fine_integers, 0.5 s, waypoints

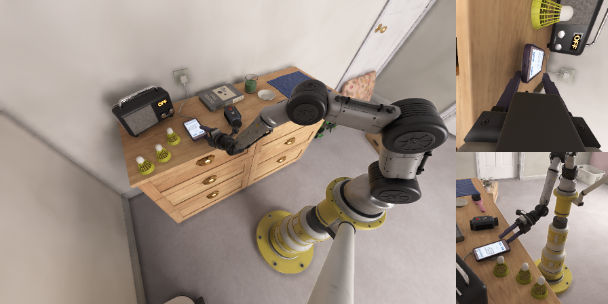R 575 286 41, 90 14 -41, 40 7 91, 46. Camera 63 462 598, 51 -31 -80, -52 -86 0
57493,28586,4111,14088,16513,10626,4600

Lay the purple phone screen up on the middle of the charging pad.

56564,28508,3859,15833,18506,8641,4587
